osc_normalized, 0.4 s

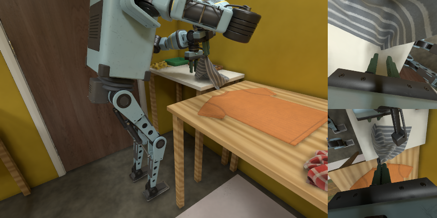R 361 -222 976, 24 0 -97, 97 -1 24, 2. L 395 -79 848, 0 0 -100, -100 1 0, 25. Base. Camera -351 -909 1127, 46 77 -44, 84 -54 -6

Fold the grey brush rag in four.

[0.000, 0.000, 0.000, 0.000, 0.000, 0.000, 0.95, 0.029, -0.044, -0.115, 0.004, 0.002, 0.002, 0.50, 0.000, 0.000, 0.000]
